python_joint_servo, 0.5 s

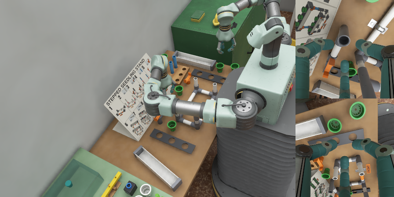R joints 107 71 -101 135 -118 109 73, 336 -318 200, 0 0 -100, -71 70 0, 32, tips 0 -24 146, 21 12 146, -21 12 146. L joints 90 18 -95 87 -121 103 -86, 527 56 130, -1 1 -100, -55 -84 0, 46, tips 0 31 146, 27 -15 146, -27 -15 147. Torso joints 333. Base. Camera -142 870 1329, 47 -46 -75, -83 -52 -20
right.servo_j([1.871, 1.244, -1.759, 2.365, -2.051, 1.903, 1.282])
right.gripper.move(0.032)
right.move_thumb(0.000, -0.024, 0.146)
right.move_index(0.021, 0.012, 0.146)
right.move_middle(-0.021, 0.012, 0.146)
left.servo_j([1.572, 0.319, -1.664, 1.519, -2.118, 1.792, -1.509])
left.gripper.move(0.046)
left.move_thumb(0.000, 0.031, 0.146)
left.move_index(0.027, -0.015, 0.146)
left.move_middle(-0.027, -0.015, 0.147)
torso.move(0.333)
base.move(0.000, 0.000, 0.000)

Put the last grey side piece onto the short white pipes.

right.move_thumb(0.000, -0.023, 0.146)
right.move_index(0.020, 0.012, 0.146)
left.servo_j([1.544, 0.317, -1.671, 1.512, -2.135, 1.761, -1.501])
left.move_middle(-0.026, -0.015, 0.147)
